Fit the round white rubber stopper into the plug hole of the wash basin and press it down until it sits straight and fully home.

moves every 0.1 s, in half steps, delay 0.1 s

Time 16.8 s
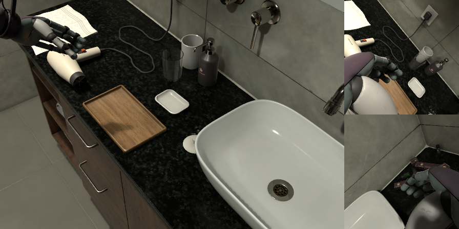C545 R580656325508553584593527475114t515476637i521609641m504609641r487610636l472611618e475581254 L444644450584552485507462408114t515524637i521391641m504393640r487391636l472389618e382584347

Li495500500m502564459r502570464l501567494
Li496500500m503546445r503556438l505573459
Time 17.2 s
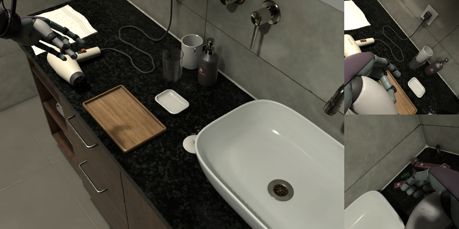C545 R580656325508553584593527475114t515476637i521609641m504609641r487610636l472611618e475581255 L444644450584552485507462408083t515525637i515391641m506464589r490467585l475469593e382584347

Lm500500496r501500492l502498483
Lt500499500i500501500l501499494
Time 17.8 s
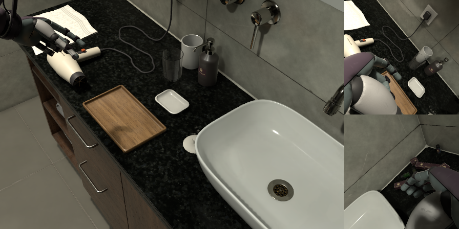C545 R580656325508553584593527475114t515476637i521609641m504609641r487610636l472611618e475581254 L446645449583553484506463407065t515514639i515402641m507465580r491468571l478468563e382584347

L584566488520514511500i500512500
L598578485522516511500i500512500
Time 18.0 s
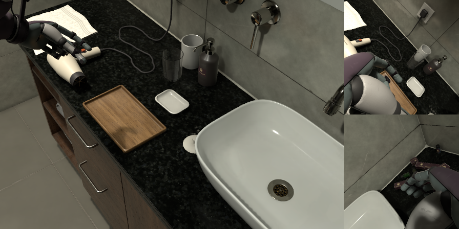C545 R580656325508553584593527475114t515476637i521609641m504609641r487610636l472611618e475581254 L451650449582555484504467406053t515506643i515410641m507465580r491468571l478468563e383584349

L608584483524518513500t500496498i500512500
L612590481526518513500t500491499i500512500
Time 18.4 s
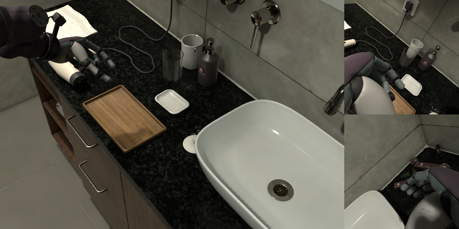C545 R580656325508553584593527475114t515476637i521609641m504609641r487610636l472611618e475581254 L467663447576563484496479402039t515499640i515426641m507465580r491468571l478468563e387584358

L596582481524516511500t500491500i500504500
L574562486518512509500t500493500
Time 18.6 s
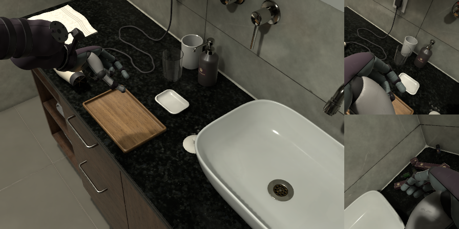C545 R580656325508553584593527475114t515476637i521609641m504609641r487610636l472611618e475580254 L475670446573567485492486401030t515493640i515430641m507465580r491468571l478468563e390585363

L550542489512508506500t500493500i500502500
L536530491510506504500t500501500i500505499m500500499r500500499l500500499
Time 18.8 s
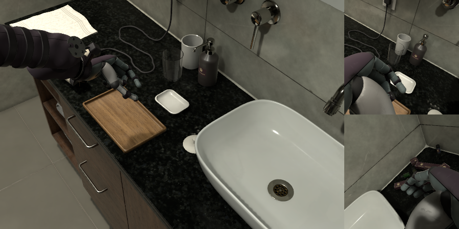C545 R580656325508553584593527475114t515476637i521609641m504609641r487610636l472611618e475580254 L481675445571569485489490401025t515488640i515432641m507465580r491468571l478468563e392586366

L532526493508506502500t500491499i501514496m500500497r500499497l500500497
L532524493508504504500t500498499i500502499m499500500r499500500l500501500e529504519
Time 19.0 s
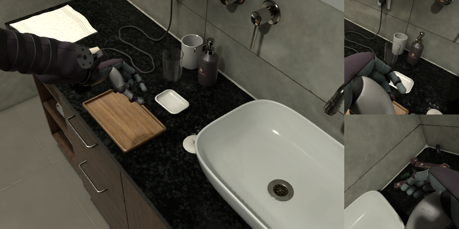C545 R580656325508553584593527475114t515476637i521609641m504609641r487610636l472611618e475580254 L483678444570570486487492401022t515487640i515435640m507465579r491468570l478468562e394587368

L530524493508504504500t501488498i501506498m500500498r500500498l500500499e530504517
L536530491508504506500t500502500i500491502m500500502r500500502l500500501e541504519
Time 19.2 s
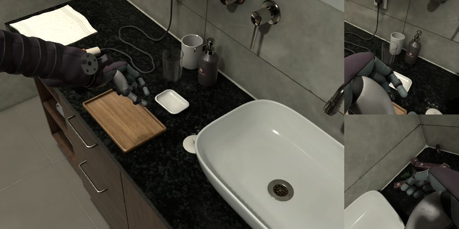C545 R580656325508553584593527475114t515476637i521609641m504609641r487610636l472611618e475580254 L485680444569571486486494401015t515482639i515439639m506465579r491468569l478469562e395587370

L560550488512506506500l500500501e565510530
L582572486512508506500t499505501i499493502
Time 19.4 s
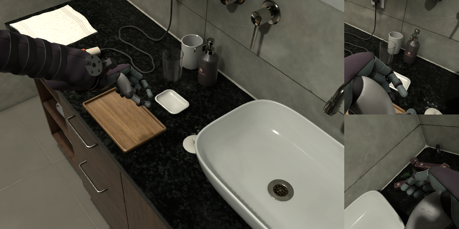C545 R580656325508553584593527475114t515476637i521609641m504609641r487610636l472611618e475581254 L488682443568572487485496401015t516480639i516437639m506465579r491468569l478468562e399587372

L596588483
L600592481506504502500
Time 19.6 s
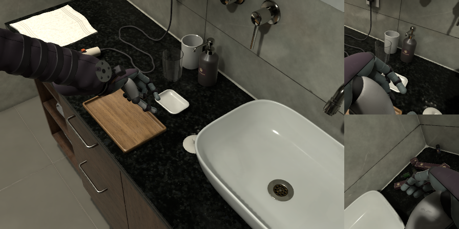C545 R580656325508553584593527475114t515476637i521609641m504609641r487610636l472611618e475581255 L494688443566574487483499401020t515484639i515433640m506465580r491468571l478468563e406589376

L592586481
L580576484
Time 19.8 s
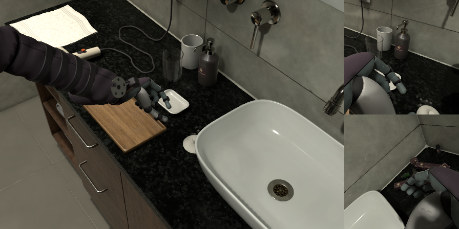C545 R580656325508553584593527475114t515476637i521609641m504609641r487610636l472611618e475581255 L502695442566574488482500402020t515484639i515433641m506465580r491468571l478468563e414592380

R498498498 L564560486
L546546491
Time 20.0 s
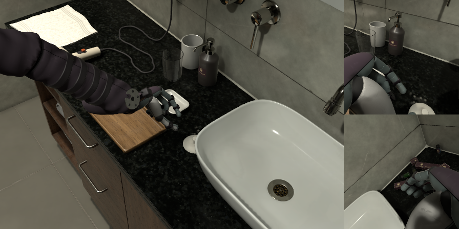C545 R580656325508553584593527475114t515476637i521609641m504609641r487610636l472611618e475581255 L508701441566574488481500402020t515484639i515433641m506465580r491468571l478468563e421595382

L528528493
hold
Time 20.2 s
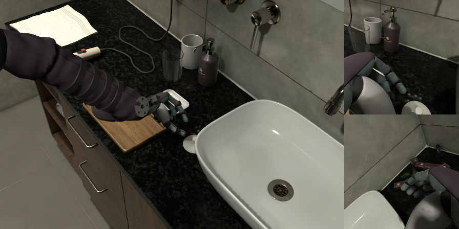C545 R580656325508553584593527475114t515476637i521609641m504609641r487610636l472611618e475581255 L512704440566574488482500402020t515484639i515433641m506465580r491468571l478468563e424596384

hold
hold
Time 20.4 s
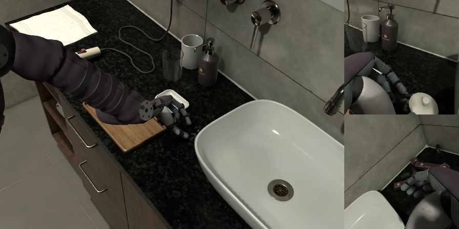C545 R580656325508553584593527475114t515476637i521609641m504609641r487610636l472611618e475581255 L513705440566574488482500402020t515484639i515433641m506465580r491468571l478468563e425597384

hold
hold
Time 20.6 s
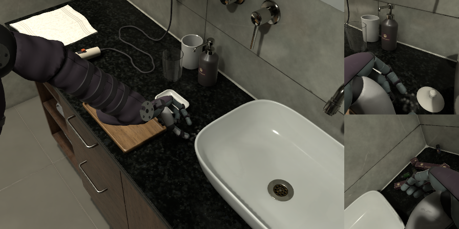C545 R580656325507553584593527475114t515476637i521609641m504609641r487610636l472611618e475581254 L513706440566574488482500402020t515484639i515433641m506465580r491468571l478468563e425597384

hold
hold
L498498498
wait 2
L516496504
L534496507
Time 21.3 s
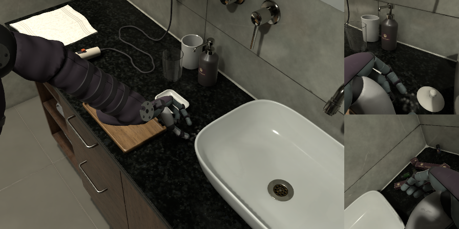C545 R580656325507553584593527475114t515476637i521609641m504609641r487610636l472611618e475581254 L513706440566574488482500402020t515484639i515433641m506465580r491468571l478468563e425597384

L558494514
L573494518
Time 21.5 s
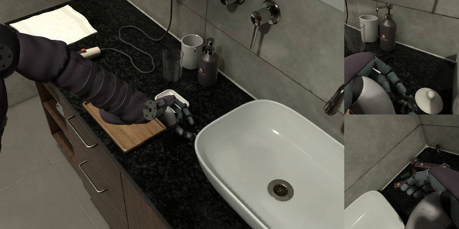C545 R580656325508553584593527475114t515476637i521609641m504609641r487610636l472611618e475581255 L517705441566574488482500402020t515484639i515433641m506465580r491468571l478468563e428598384

L573494518500500500500
L564494516
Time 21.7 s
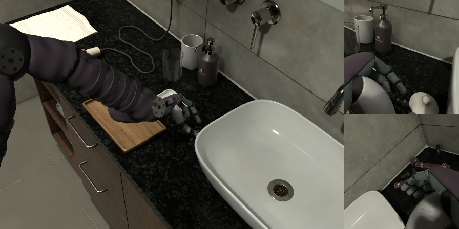C545 R580656325508553584593527475114t515476637i521609641m504609641r487610636l472611618e475581255 L523705442566574488482500402020t515484639i515433641m506465580r491468571l478468563e433599384

L544496509
hold
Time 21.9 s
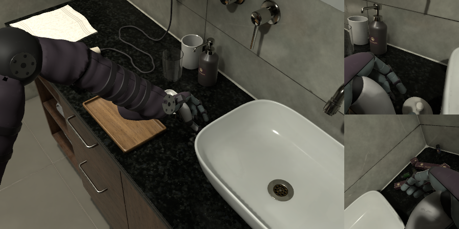C545 R580656325508553584593527475114t515476637i521609641m504609641r487610636l472611618e475581255 L527705443566574488482500402020t515484639i515433641m506465580r491468571l478468563e437600383

hold
L502498500
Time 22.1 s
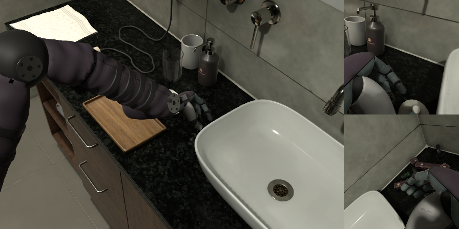C545 R580656325507553584593527475114t515476637i521609641m504609641r487610636l472611618e475581254 L528705444566574488482500402020t515484639i515433641m506465580r491468571l478468563e438601383

hold
hold
L508514498t500499500i500501500
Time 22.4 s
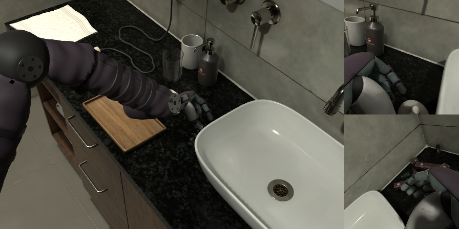C545 R580656325507553584593527475114t515476637i521609641m504609641r487610636l472611618e475581254 L528705444566574488482500402020t515484639i515433641m506465580r491468571l478468563e438601383

L516528496t500495500i500505499m500500499r500500498l500500499
L526544495t500499500i500501500m500500499r500500499l500500501
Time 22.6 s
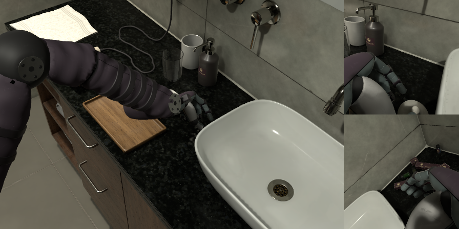C545 R580656325508553584593527475114t515476637i521609641m504609641r487610636l472611618e475581254 L529706443566574488482500402017t515482639i515434640m506465580r491467570l478468562e439602383

L528550495t500496499i500504499r500500499l500500499
L526546495t500496500i500503500m500500501r500500501l500500501
